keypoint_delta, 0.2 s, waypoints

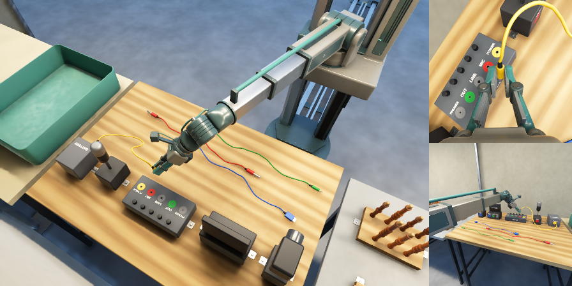R -195 818 458, -67 73 -14, -6 14 99, 11. Base. Camera 954, -1 83 56, 100 1 0

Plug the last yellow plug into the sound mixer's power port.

R478522491474468502471463480 B500500500
